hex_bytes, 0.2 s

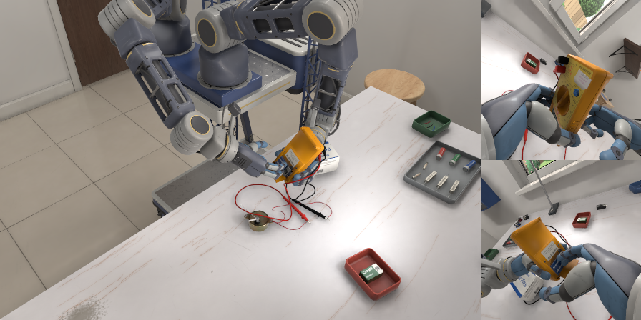R 72 652 764, 60 42 68, 58 37 -73, 55, tips 13 5 104, 20 72 105, 5 73 104, -9 34 55. L 112 667 750, -85 -4 -52, -49 -28 83, 65, tips 5 0 104, 17 -78 106, 4 -77 105, -10 -78 102. Camera 791, 0 66 76, 100 1 0

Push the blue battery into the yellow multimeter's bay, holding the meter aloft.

7FD80480A8008008004998008008007FF80D800800800800800800800800800800800800800612800800800800800800800800800800800800
